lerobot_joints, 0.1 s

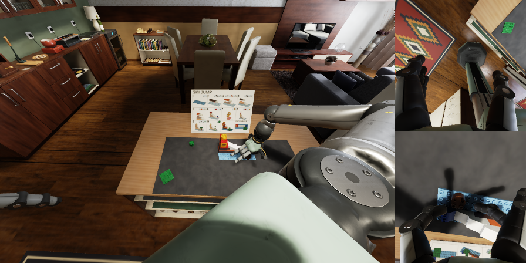R joints 89 96 -119 110 -60 -10 27, 308 -529 50, 2 1 -100, 28 96 2, 49, tips 0 -34 131, 23 102 130, 0 33 133, -23 101 130. L joints -10 135 41 137 -66 45 -102, 351 249 418, 0 0 -100, 0 -100 0, 126, tips 0 76 145, 23 -74 147, 0 -74 147, -23 -74 147. Torso joints 818. Base. Head -33 48. Camera 119 -45 723, 56 -36 -74, -54 -84 0
{"right_j1.pos": 89.2, "right_j2.pos": 96.4, "right_j3.pos": -119.2, "right_j4.pos": 110.2, "right_j5.pos": -60.1, "right_j6.pos": -9.6, "right_j7.pos": 27.5, "right_grip.pos": 39, "right_thumb_x.pos": 0.0, "right_thumb_y.pos": -33.8, "right_thumb_z.pos": 131.0, "right_index_x.pos": 23.0, "right_index_y.pos": 101.8, "right_index_z.pos": 130.0, "right_middle_x.pos": 0.0, "right_middle_y.pos": 33.0, "right_middle_z.pos": 133.1, "right_ring_x.pos": -23.0, "right_ring_y.pos": 101.4, "right_ring_z.pos": 130.3, "left_j1.pos": -10.2, "left_j2.pos": 134.5, "left_j3.pos": 40.8, "left_j4.pos": 136.7, "left_j5.pos": -66.1, "left_j6.pos": 45.3, "left_j7.pos": -102.3, "left_grip.pos": 100, "left_thumb_x.pos": 0.0, "left_thumb_y.pos": 75.7, "left_thumb_z.pos": 144.9, "left_index_x.pos": 23.0, "left_index_y.pos": -74.1, "left_index_z.pos": 146.5, "left_middle_x.pos": 0.0, "left_middle_y.pos": -74.1, "left_middle_z.pos": 146.5, "left_ring_x.pos": -23.0, "left_ring_y.pos": -74.1, "left_ring_z.pos": 146.5, "t1.pos": 817.7, "forward.pos": 0.0, "left.pos": 0.0, "turn_left.pos": 0.0, "pan.pos": -32.7, "tilt.pos": 47.8}

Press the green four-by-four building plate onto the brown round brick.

{"right_j1.pos": 90.2, "right_j2.pos": 97.6, "right_j3.pos": -114.7, "right_j4.pos": 118.5, "right_j5.pos": -67.0, "right_j6.pos": -11.3, "right_j7.pos": 27.7, "right_grip.pos": 45, "right_thumb_x.pos": 0.0, "right_thumb_y.pos": -38.3, "right_thumb_z.pos": 135.6, "right_index_x.pos": 23.0, "right_index_y.pos": 101.8, "right_index_z.pos": 130.0, "right_middle_x.pos": 0.0, "right_middle_y.pos": 36.7, "right_middle_z.pos": 137.3, "right_ring_x.pos": -23.0, "right_ring_y.pos": 103.5, "right_ring_z.pos": 128.2, "left_j1.pos": -10.3, "left_j2.pos": 134.5, "left_j3.pos": 40.7, "left_j4.pos": 136.7, "left_j5.pos": -66.1, "left_j6.pos": 45.2, "left_j7.pos": -102.5, "left_grip.pos": 100, "left_thumb_x.pos": 0.0, "left_thumb_y.pos": 75.7, "left_thumb_z.pos": 144.9, "left_index_x.pos": 23.0, "left_index_y.pos": -74.1, "left_index_z.pos": 146.5, "left_middle_x.pos": 0.0, "left_middle_y.pos": -74.1, "left_middle_z.pos": 146.5, "left_ring_x.pos": -23.0, "left_ring_y.pos": -74.1, "left_ring_z.pos": 146.5, "t1.pos": 817.7, "forward.pos": 0.0, "left.pos": 0.0, "turn_left.pos": 0.0, "pan.pos": -32.6, "tilt.pos": 47.8}
